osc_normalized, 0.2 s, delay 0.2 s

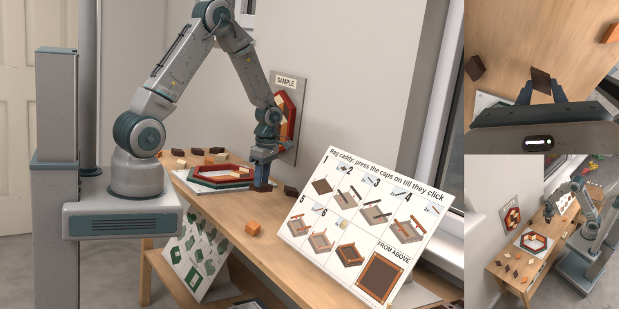R 469 122 89, 0 1 -100, -75 -67 -1, 38. Base. Camera -51 -1260 585, 28 92 -27, 96 -26 9

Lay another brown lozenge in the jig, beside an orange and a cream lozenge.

[-0.011, 0.241, -0.002, 0.001, -0.004, 0.219, 0.47, 0.000, 0.000, 0.000]
